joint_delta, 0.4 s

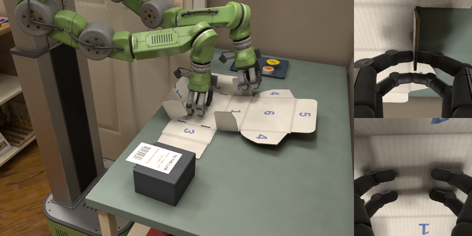R joints -23 -7 59 46 41 -120 -28, 491 -26 0, 1 1 -100, -2 100 1, 47, tips 18 -31 130, 18 32 130, -18 32 131, -18 -32 130. L joints -11 7 46 51 28 -101 -47, 637 110 49, 34 0 -94, -1 100 0, 0, tips 18 8 130, 18 -6 131, -18 -5 130, -18 5 129. Torso joints 752. Base. Camera 776 -931 597, -31 77 -55, 93 38 0

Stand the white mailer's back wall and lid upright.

R502507479494489521491507t501500502i500507505m500503502r500493504 L488386566596501472521500t500489492i500518486m500518487r500482487 T499
